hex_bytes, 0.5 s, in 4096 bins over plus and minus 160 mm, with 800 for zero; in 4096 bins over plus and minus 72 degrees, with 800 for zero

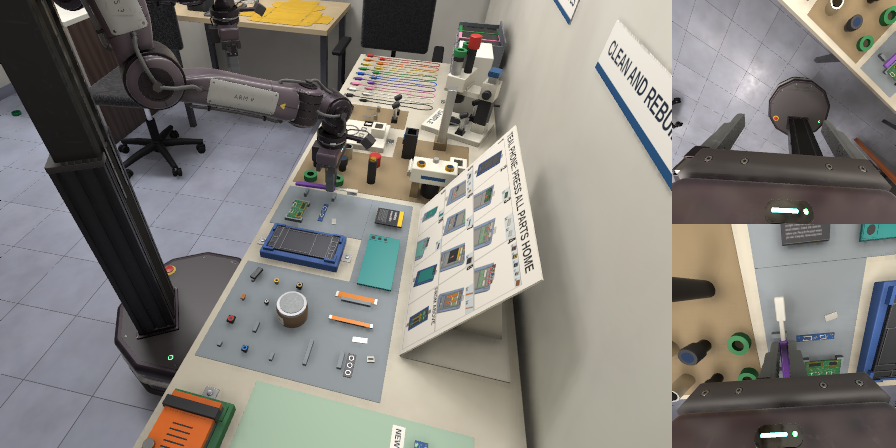R 1 601 803, -1 100 0, -24 0 -97, 12. L -264 416 1051, 0 100 0, 31 0 -95, 110. Base. Camera 652, 1 68 74, 100 -2 0

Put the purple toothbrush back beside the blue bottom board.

86E7B18FC808809800FF37F67FD7FD800800800000800800800
